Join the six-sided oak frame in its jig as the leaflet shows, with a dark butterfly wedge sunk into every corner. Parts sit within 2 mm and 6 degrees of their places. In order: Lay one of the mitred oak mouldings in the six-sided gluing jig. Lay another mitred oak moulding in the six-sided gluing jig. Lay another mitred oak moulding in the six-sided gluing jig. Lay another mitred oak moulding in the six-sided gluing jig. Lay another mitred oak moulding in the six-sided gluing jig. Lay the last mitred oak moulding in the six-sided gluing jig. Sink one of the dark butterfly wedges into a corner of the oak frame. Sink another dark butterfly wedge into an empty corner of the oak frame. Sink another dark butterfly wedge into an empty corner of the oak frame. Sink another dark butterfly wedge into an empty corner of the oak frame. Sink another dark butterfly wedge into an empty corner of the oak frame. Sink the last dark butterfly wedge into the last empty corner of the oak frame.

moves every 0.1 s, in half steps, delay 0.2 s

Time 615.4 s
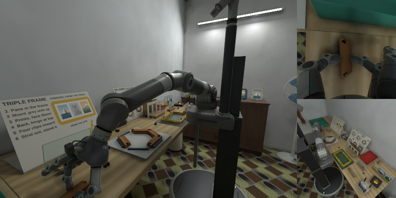C509 R444590340459586471419480554026t500472658i530611668m500521660r470608670e542509428

R500502500t500505498i500498501m500492497r500504497
Ri500498501r500504497e486498516
Ri500497501m500491497r500504498e482500520
Rt500506498i500496502m500490496
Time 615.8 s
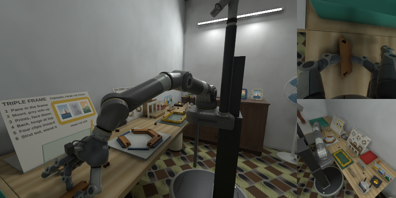C509 R444590340459586471419479554026t500472658i530606671m500521660r470605672e541509428

Rt500507497i500495502m500489495e486502516
Ri500494503r500501499
Ri500495503r500499501e485504517
R503494504497500501500i500495502r500497501
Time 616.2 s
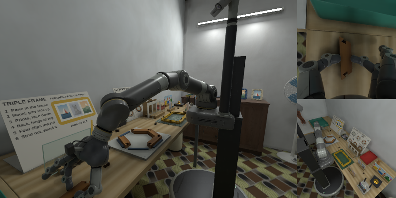C509 R444590340459586470419480554026t500472658i530600674m500521660r470608670e537509432

R506480507
R514466518495504502500t500506497m500490495r500498501
R524464533488510501500t500504498i500499500m500493497r500494503
R533468553490518498500t500503499i500502499m500494498r500495503
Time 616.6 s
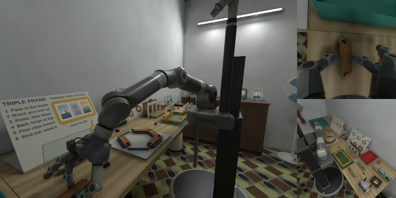C509 R445587341458585469419480555026t500472658i530595676m500521660r470604672e536506435

R539472567497526492500i500504498r500498501
R543474573505536489500t500504498m500493497r500499500e542430515
R545476579510546489500i500501500m500492496r500499500
R547476579511550494500t500505498i500498501m500491496r500497501
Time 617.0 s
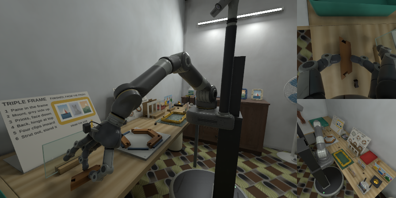C509 R452581353455585472429485568026t500472658i530597675m500521661r470601674e542485441

R548478578512552503500t500506497m500490495r500496502
R546480577511552514500m500489495e578464475
R545484579510548525500t500507497i500499501m500489494r500497501e587470470
R546486581507542532500i500499501e597472468
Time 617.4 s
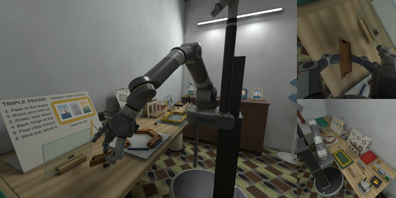C509 R462576371450586495458481589026t500472658i530596675m500521661r470597675e555473440

R550488586499536535500
R555494590493526525500
R558504589488512503500
R554512578487506485500
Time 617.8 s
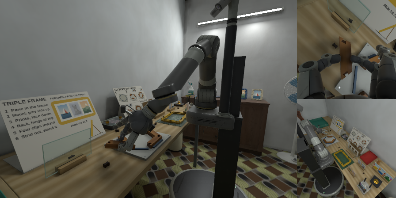C509 R473574390433574512491476597026t500472658i530595676m500521661r470595676e575465436

R544518562492512474500
R534518540498518472500
R525516527503522479500
R518512517507522486500
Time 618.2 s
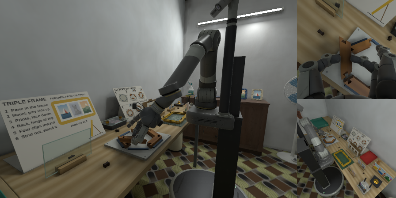C509 R484576406443581511497485599026t500472658i530595676m500521661r470595676e581455446

R513510510509518491500
R506506505505512494500
Rt500506497i500499500m500490495
R502500501t500504498m500493497r500499501
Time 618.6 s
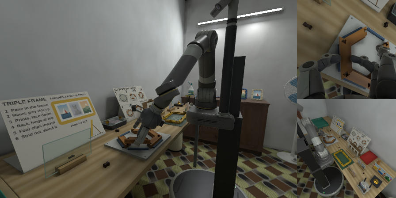C509 R488579410453585522509481598026t500472658i530595676m500521661r470595676e577456446

Rt500503498i500502499m500494497r500502499
Ri500504498r500504498
R500500500i500505498r500505498
R501504498i500504498r500504498
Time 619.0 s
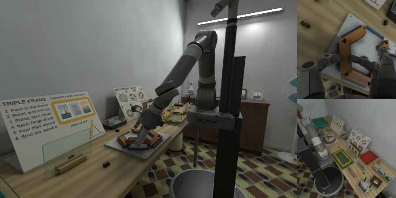C509 R488579410454586522511480597026t500472658i530595676m500521661r470595676e577457446

R502508496501502498500
R502510496
R500512500i500502499r500501499
R501510503
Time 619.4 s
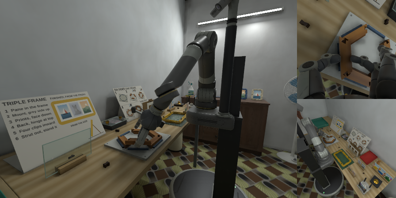C509 R488581409455586523511480597026t500472658i530600674m500521661r470600674e576458444

R502510505
R501508507
R501508507
R500508504
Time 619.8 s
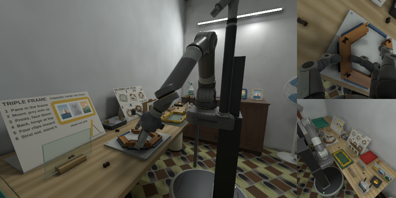C509 R488583410455586523511480597026t500472658i530601673m500521661r470601673e576458444

R499508502
R500508500
R500510500
R500508500
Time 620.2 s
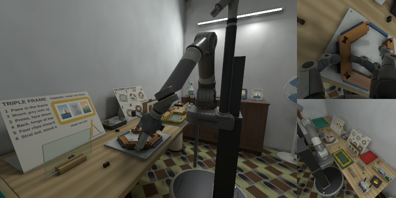C509 R488585411455586523511480597026t500472658i530601673m500521661r470601673e575459443

R500506500
hold
Ri500499500m500493497r500500501
Rt500504499i500497501m500492496r500498502
Rt500505499i500496502m500491496r500496502
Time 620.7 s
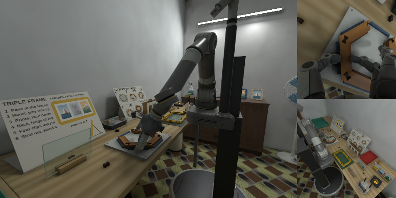C509 R488586411455586523511480597026t500472658i530601673m500521660r470601673e575460442

R500504500t500504499m500492496r500496502
Rt500502499i500500501m500496498r500500499
Rt500499500i500502499m500501500r500503498
Rt500498500m500502500
Rt500496500m500503500
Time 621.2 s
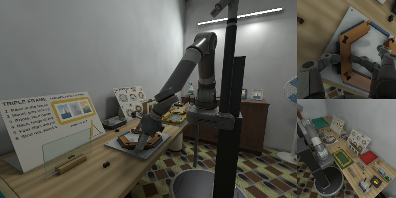C509 R488586411455586523511480597026t500473658i530598675m500522660r470597675e575460442

R502502501t500494500m500504500
Rt500492502i500511494m500507500r500509495
Rt500492502i500518489r500513492
Rt500493502i500518488r500514491
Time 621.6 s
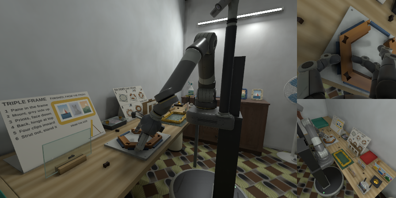C509 R488587411455586523511480597031t500471657i530599674m500525660r470600673e575460442

Ri500514490r500512492
Rt500494502i500509493m500502500r500509494
R500502500t500493503i500505496m500503500r500507495
R500498500t500493503r500506495
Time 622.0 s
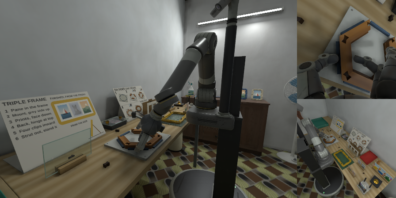C509 R488586411455586523511480597042t500465657i530619662m500530660r470615664e575460442

R499486502i500501499
R497470505500498500500i500501499
R495458524494490504500t500504499
R494454546488482507500t500506498i500502498
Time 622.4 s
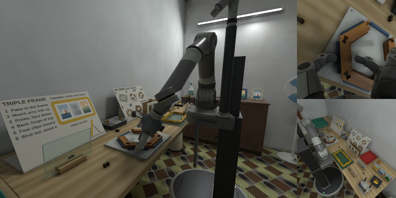C509 R488585411455586523511480597050t500460659i530624658m500533661r470623658e575459443

R495450568481476509500
R496448584479472508500i500502498
R498458579482476505500t500501500m500497499r500500501
R499470559487484500500m500500499r500501500
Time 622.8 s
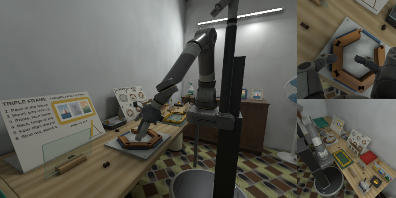C509 R487575420449585509499489599047t500463658i530623659m500533661r470624657e580449457

R497476545492488498500i500502498m500497499r500499501
R497478545492488498500t500501500i500503497m500501500
R498476546492490498500
R497476549494492499500i500504496r500501499
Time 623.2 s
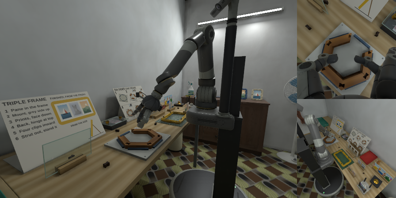C509 R486568433447585492485499599044t500464658i530622659m500532660r470624657e585441476

R498474552495492497500
R498472556498494495500
R500472557498496495500
R502472556499496493500
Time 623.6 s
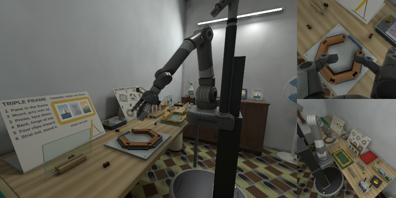C509 R486562444449584484478505597044t500465658i530622660m500532660r470625657e588438488

R502460580505502489500
R503448607512508484500
R508444623518514480500
R513446628524518476500
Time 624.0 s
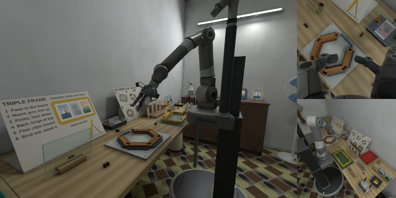C509 R486555459453587484477506597044t500465658i530622660m500532660r470625657e595437495

R515452628529520476500
R518458630531520477500
R522466632529518476500
R527470636528516478500
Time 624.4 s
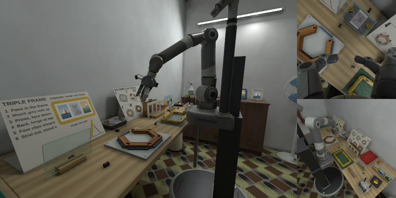C509 R489543486467594503489493599044t500465658i530622660m500532660r470625657e601437499

R530478638526512481500
R533482637525510485500
R537486637523510489500
R539492638524510491500
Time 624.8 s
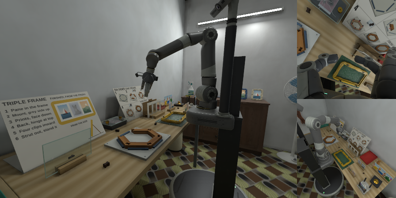C509 R496537516483596523497476597044t500465658i530622660m500532660r470625657e601437499

R545496636524508496500
R546498637522506499500
R547502635521506503500
R547508635521506508500
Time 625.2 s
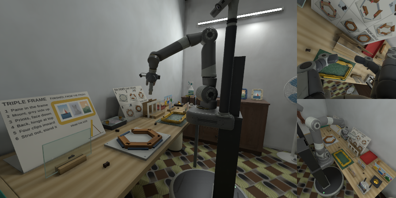C509 R505535545490592538501462592044t500465658i530622660m500532660r470625657e602437501

R549512636520506509500
R549516636517504510500
R545526636512504512500
R539532633508502511500
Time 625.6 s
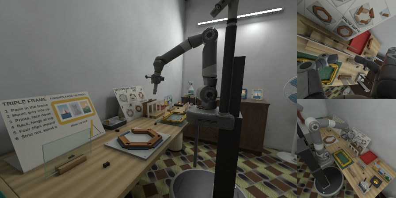C509 R515536575488586550507450587044t500465658i530622660m500532660r470625657e605437502

R533534619505500509500
R524534604502500505500
R520534593500500504500e427512528
R516534585496498503500
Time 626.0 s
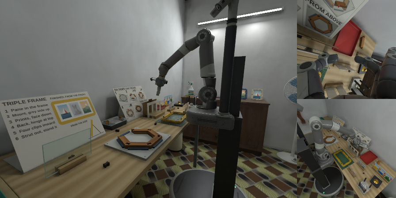C509 R524543603483582554512447584044t500465658i530622660m500532660r470625657e597437505

R510532578496496500500
R511534576496496500500e445522551
R509538575494496499500e444526558
R507544585488494497500e438538575
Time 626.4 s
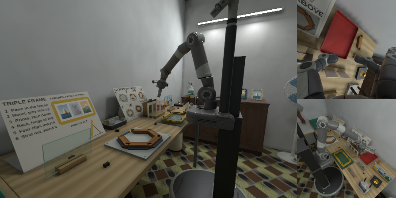C509 R527551621482584551512451586044t500465658i530622660m500532660r470625657e583440513

R505552597485494495500e440552595
R501556602482492492500
R502554598479492488500
R501550591477494487500
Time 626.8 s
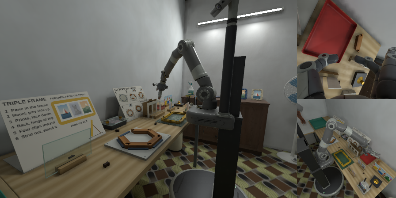C509 R529560640482589542508459591044t500465658i530622660m500532660r470625657e569449530

R501546582478496485500
R499538572481496484500
R500532562484496486500
R500528553486498487500
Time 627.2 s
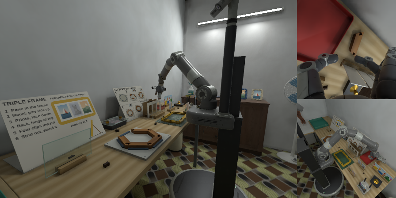C509 R530572659490596525500475597044t500465658i530622660m500532660r470625657e560467554

R500522542487500490500
R498514528493500492500
R499506513497500496500
hold
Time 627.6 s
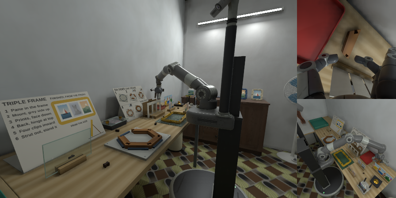C509 R530578671500599512496488599044t500465658i530622660m500532660r470625657e557488570

hold
R501512503496514503500t500504500i500503497m500498501
R499528506494528504500t500503500m500499500r500499501
R500540509494530504500t500505498i500501499m500494498r500496504
